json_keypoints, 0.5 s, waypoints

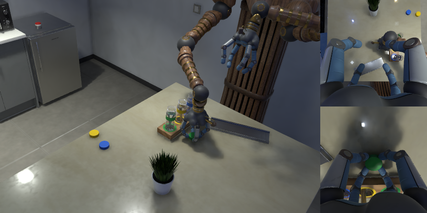R 789 107 23, 0 0 -100, 69 -72 0, 47, tips 0 -33 178, 33 1 178, 0 34 177, -33 0 178. L 680 204 461, 54 1 -84, 60 -71 38, 98, tips 0 59 179, 59 0 179, 0 -58 179, -59 0 179. Base. Camera 1910 758 1123, -63 -51 -58, -66 75 6
{"right": {"points": [788.5, 107.6, 142.8, 765.6, 131.2, 22.6, 811.8, 82.9, 22.9], "thumb": [0.0, -32.7, 177.7], "index": [33.1, 0.8, 177.5], "middle": [0.1, 33.7, 177.5], "ring": [-33.1, -0.4, 177.9]}, "left": {"points": [615.0, 202.6, 562.3, 715.0, 162.2, 483.4, 644.6, 245.6, 439.3], "thumb": [0.0, 58.8, 178.8], "index": [58.6, -0.3, 178.6], "middle": [-0.3, -58.5, 178.7], "ring": [-58.6, 0.2, 178.9]}, "base": [0.0, 0.0, 0.000]}

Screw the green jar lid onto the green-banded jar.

{"right": {"points": [791.2, 98.6, 294.1, 769.3, 111.5, 174.0, 813.5, 84.5, 174.2], "thumb": [0.0, -11.0, 166.6], "index": [3.1, -0.2, 161.5], "middle": [-0.6, 2.8, 160.5], "ring": [-2.0, 0.1, 160.7]}, "left": {"points": [614.8, 202.6, 562.4, 714.8, 162.1, 483.6, 644.4, 245.6, 439.4], "thumb": [0.0, 58.9, 178.8], "index": [58.7, -0.3, 178.6], "middle": [-0.3, -58.6, 178.6], "ring": [-58.5, 0.2, 178.4]}}
